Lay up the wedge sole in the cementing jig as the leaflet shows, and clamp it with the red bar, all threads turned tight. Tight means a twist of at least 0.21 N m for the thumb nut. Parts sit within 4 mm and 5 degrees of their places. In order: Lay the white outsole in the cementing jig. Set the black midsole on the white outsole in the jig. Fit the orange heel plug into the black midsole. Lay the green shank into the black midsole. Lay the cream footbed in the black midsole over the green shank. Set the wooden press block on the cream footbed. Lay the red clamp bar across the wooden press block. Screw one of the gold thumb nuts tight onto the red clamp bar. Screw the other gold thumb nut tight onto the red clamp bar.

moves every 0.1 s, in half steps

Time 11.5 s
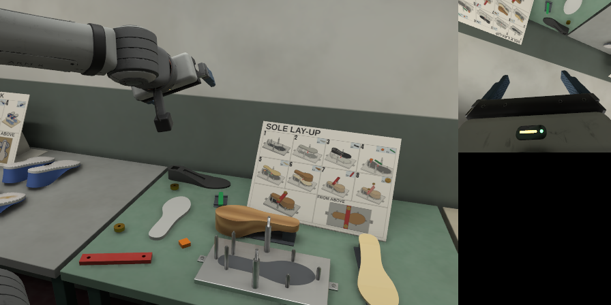C522 R479542436520541589407535505110e392508330

hold
R500506500
R500520500e500518500
R500536500e500536500
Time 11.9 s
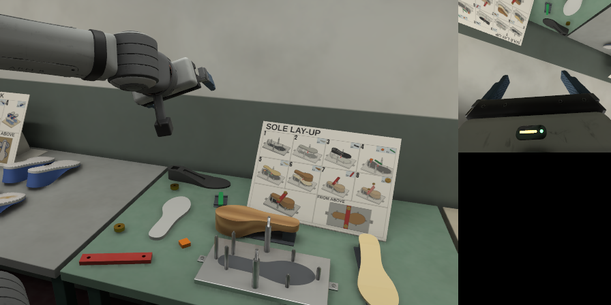C522 R479545436520541589407535505110e392509330

R500548500e500546500
R500550500e500544500
R500546500e500542500
R500536500e500542500
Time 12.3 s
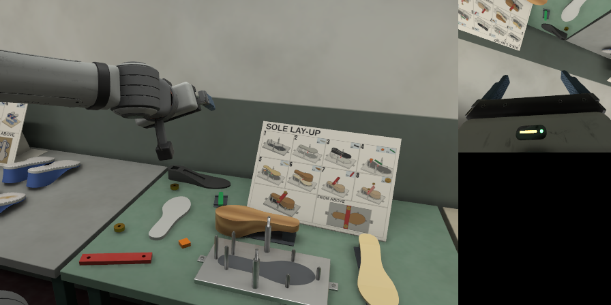C522 R479555436520541589407535505110e392519330

R500522500e499538499
hold
hold
hold
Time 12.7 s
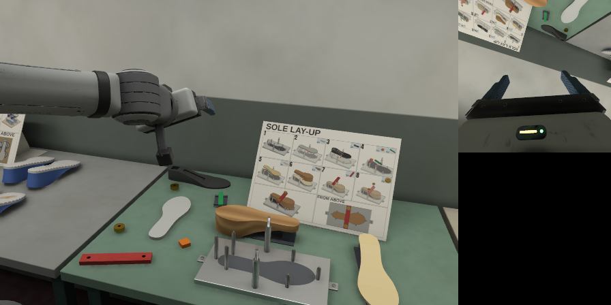C522 R479556436520541589407536505110e392524330

hold
hold
B503500503
B512500512
B524501526
